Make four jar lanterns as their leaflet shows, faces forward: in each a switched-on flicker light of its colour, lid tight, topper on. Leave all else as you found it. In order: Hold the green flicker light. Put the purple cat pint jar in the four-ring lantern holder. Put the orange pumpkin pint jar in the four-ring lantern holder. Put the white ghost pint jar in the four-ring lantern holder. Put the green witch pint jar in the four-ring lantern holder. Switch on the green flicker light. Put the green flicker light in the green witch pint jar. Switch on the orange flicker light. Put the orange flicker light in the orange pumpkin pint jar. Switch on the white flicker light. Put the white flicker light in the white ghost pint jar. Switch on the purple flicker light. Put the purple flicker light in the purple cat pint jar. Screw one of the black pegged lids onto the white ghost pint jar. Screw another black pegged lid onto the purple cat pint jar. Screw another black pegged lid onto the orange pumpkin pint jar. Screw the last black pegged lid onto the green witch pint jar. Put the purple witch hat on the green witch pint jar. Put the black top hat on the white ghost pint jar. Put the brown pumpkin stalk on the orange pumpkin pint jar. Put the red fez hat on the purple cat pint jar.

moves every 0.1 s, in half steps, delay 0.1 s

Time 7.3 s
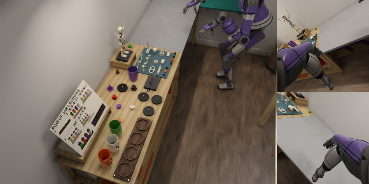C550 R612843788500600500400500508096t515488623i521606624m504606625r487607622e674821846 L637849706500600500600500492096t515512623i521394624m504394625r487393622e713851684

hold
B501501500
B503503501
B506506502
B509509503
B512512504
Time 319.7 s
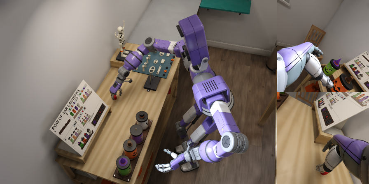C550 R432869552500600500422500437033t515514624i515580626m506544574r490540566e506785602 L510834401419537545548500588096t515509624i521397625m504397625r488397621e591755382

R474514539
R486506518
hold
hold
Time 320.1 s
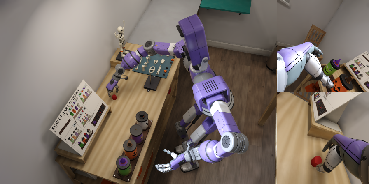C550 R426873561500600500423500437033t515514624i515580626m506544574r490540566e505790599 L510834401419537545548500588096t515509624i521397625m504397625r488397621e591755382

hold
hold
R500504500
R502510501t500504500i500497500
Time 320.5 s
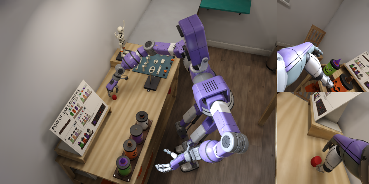C550 R426873561500600500423500437033t515514624i515580626m506544574r490540566e505790599 L510834401419537545548500588096t515509624i521397625m504397625r488397621e591755382

R503522499t500506500i500495500
R503532499t500506500i500495500
R502536501t500504500i500495500
R501532503t500504500i500494500
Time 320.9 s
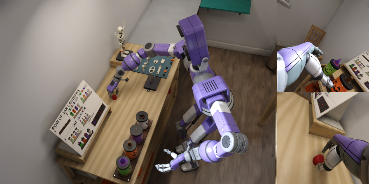C550 R427877561500600500423500436025t515519624i515575626m506543574r490540566e505793597 L510834401419537545548500588096t515509624i521397625m504397625r488397621e591755382

R500522500i500494500
R500512500t500504500i500494500
Rt500504500i500494500
Rt500502500i500496499
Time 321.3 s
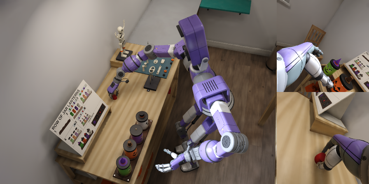C550 R427881561500600500423500437020t515522624i515570626m506543574r490540566e505796595 L510834401419537545548500588096t515509624i521397625m504397625r488397621e591755382

Rt500507498i501491497m500500498r500500498
Rt501513497i502486496m500500497r500500497
Rt501515497m500500497r500500497
Rt501515497i502486497m500500497r500500497
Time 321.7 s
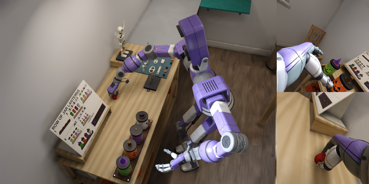C550 R427882561500600500423500437018t515523624i515568625m506544572r490540563e505796595 L510834401419537545548500588096t515509624i521397625m504397625r488397621e591755382

Rm500500497r500500497
R501494498m500500497r500500497
R503484497i501486496m500500497r500501497
R511466487500502500500
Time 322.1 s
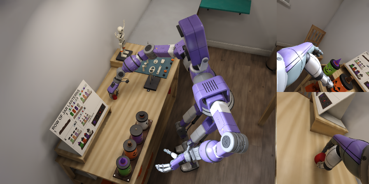C550 R427881561500600500423500437018t515523624i516568626m506544568r490540560e506796595 L510834401419537545548500588096t515509624i521397625m504397625r488397621e591755382

R522448477500504500500m500500497r500501498e501442535
R540430458500504500500e504424540
R556416445501506498500m500500497r500501498e511424543
R567410434499508497500
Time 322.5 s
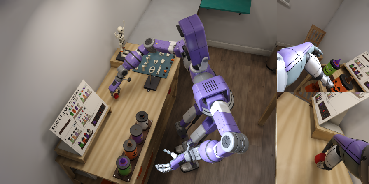C550 R433869555499600500421500438018t515523624i515567625m506544565r490541557e506786602 L510833401419537545548500588096t515509624i521397625m504397625r488397621e591755382

R568412430499508497500
R568410426498508499500m500501499r500501499
R566416421500508500500
R559432409501510498500
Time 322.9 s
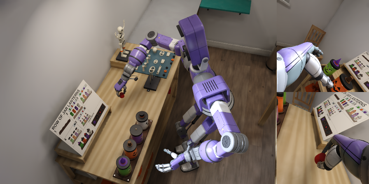C550 R447851541499600500418499443018t515523624i515567625m506544563r490543555e510776609 L510834401419537545548500588096t515509624i521397625m504397625r488397621e591755382

R550450399501510498500e466496465
R543472386501508498500e449504443
R536486377500508500500e440512423
R534498369498508499500e437522404
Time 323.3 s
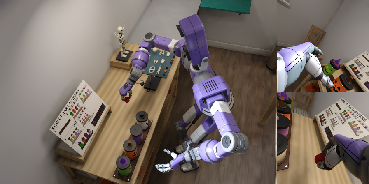C550 R456842522500600500415500448018t515523624i515567625m506545562r490543555e505775603 L510833401419537545548500588096t515509624i521397625m504397625r488397621e591755382

R531496368498508499500e441522393
R532500369501508498500e447522383
R532496369500508500500e459520376
R532498371499506502500e470518374
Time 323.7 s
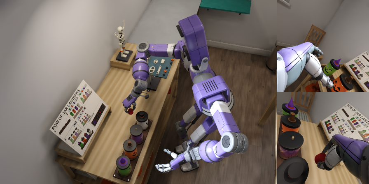C550 R464841492501600500411501454018t515523624i515567625m506545562r490543555e493780581 L510834401419537545548500588096t515509624i521397625m504397625r488397621e591755382

R530498374499506502500e479516373
R527500393500506500500e490512389
R522498418500506500500e498508413
R514498449
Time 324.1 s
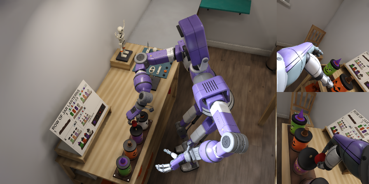C550 R470841468500600500409500458018t515523624i515567625m506545562r490543555e488783556 L510834401419537545548500588096t515509624i521397625m504397625r488397621e591755382

R508500475
hold
R499500497
hold
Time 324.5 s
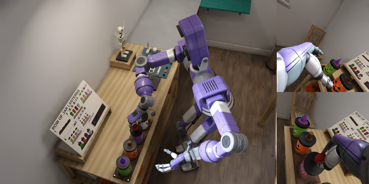C550 R472841463500600500409500459018t515523624i515567625m506545562r490543555e488784549 L510834401419537545548500588096t515509624i521397625m504397625r488397621e591755382

hold
R502502501
R504504501
R504508501498500499500
R503510499
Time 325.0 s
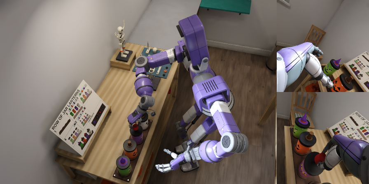C550 R472841463500600500409500459018t515523624i515567625m506545562r490543555e488784549 L510834401419537545548500588096t515509624i521397625m504397625r488397621e591755382

R503512499
R502514501
R500518500
R500520500
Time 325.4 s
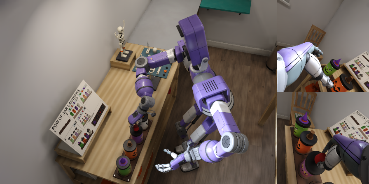C550 R472844463500600499409500459018t515523624i515567625m506545562r490543555e489786549 L510834401419537545548500588096t515509624i521397625m504397625r488397621e591755382

R500516500
R500512500t501511498i502490498
Rt500504499i500497499
R500504500t500499500i500501500
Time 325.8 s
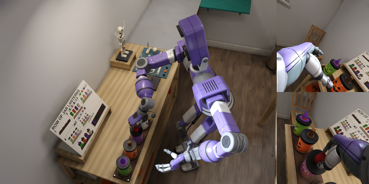C550 R472847463500600499409500459018t515523624i515568625m506545562r490543555e489788549 L510834401419537545548500588096t515509624i521397625m504397625r488397621e591755382

Rt500499500i500501500
Rt500498500i500501500
Rt500498500i500502500
Rt500495500i500507500m500500502r500499502
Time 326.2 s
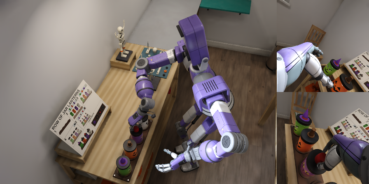C550 R472848463500600499409500459022t515520624i515570625m506545562r490543555e489788549 L510834401419537545548500588096t515509624i521397625m504397625r488397621e591755382

Rt500492500i500510500m500499506r500499505
Rt500495500i500507500m500498507r500498507
Rm500499507r500498506
Rm500500505r500499505
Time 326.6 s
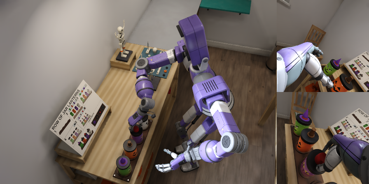C550 R472848463500600499409500459032t514514624i515579625m506543569r490541561e490788549 L510834401419537545548500588096t515509624i521397625m504397625r488397621e591755382

Rm500501504
Rr500500502
hold
Rr500500501
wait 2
R500494500
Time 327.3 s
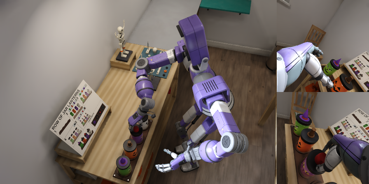C550 R472848463500600499409500459033t514514624i515579625m506544574r490540566e490788549 L510834401419537545548500588096t515509624i521397625m504397625r488397621e591755382

R500484500
R502468501
R503452503e492470503
R506432513e490458513
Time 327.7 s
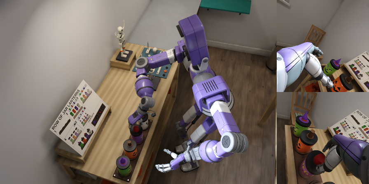C550 R473843463500600499409500459033t514514624i515579625m506544574r490540566e489787549 L510834401419537545548500588096t515509624i521397625m504397625r488397621e591755382

R513418527e490452526
R523410546e491450544
R531402562e493448555
R534402572e498448564
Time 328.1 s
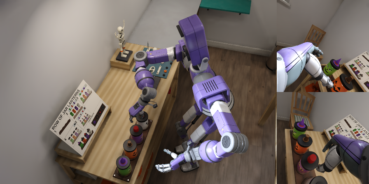C550 R476826470500600499409499459033t515514624i515579625m506544574r490540566e487777555 L510834401419537545548500588096t515509624i521397625m504397625r488397621e591755382

R534410572e504450562
R530426561
R522452543
R512472524
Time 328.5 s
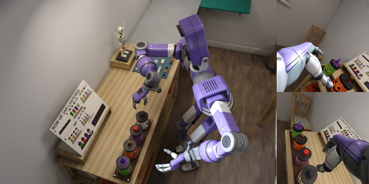C550 R482809483500600499409499459033t515514624i515579625m506544574r490540566e487768567 L511834402419537545548500588096t515509624i521397625m504397625r488397621e591755382

R505488509
R501496503
hold
hold
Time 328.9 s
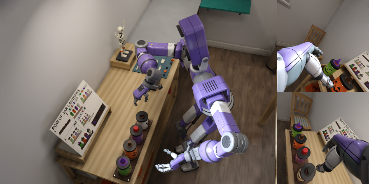C550 R483806485500600499409500459033t515514624i515579625m506544574r490540566e488766570 L510834401419537545548500588096t515509624i521397625m504397625r488397621e591755382

hold
hold
hold
hold
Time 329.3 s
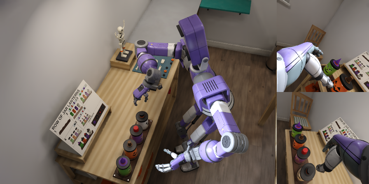C550 R483806485500600499409500459033t515514624i515579625m506544574r490540566e488765570 L510834401419537545548500588096t515509624i521397625m504397625r488397621e591755382

hold
hold
hold
hold
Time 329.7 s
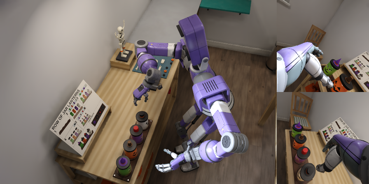C550 R483806485500600499409500459033t515514624i515579625m506544574r490540566e488765570 L510834401419537545548500588096t515509624i521397625m504397625r488397621e591755382

done
